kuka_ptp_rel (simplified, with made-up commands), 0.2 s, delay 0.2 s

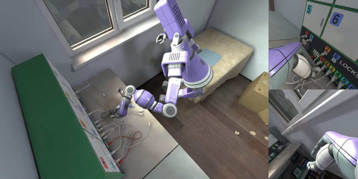R joints -9 16 62 136 111 -74 21, 278 -281 127, 22 91 -36, 97 -24 0, 13, tips 15 27 124, 15 66 125, 6 44 74, -10 41 66. L joints 14 67 27 118 13 -99 140, 433 602 149, 67 38 -64, 50 -87 0, 1, tips 15 -34 125, 16 -57 126, 7 -44 65, -10 -42 58. Torso joints 342. Base. Camera 135 865 1006, 22 -50 -84, -95 -29 -7

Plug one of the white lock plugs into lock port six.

R: PTP_REL {A1 0.06, A2 0.10, A3 -0.10, A4 -0.04, A5 -0.09, A6 0.05, A7 0.08}
R: GRIP(12.1)
L: PTP_REL {A1 19.17, A2 -4.62, A3 -15.43, A4 -9.86, A5 -5.56, A6 -3.65, A7 -0.91}
L: GRIP(0.0)
L: SET_middle({middle_x 0.0, middle_y -1.1, middle_z -0.8})
L: SET_ring({ring_x 0.0, ring_y -1.2, ring_z -0.6})
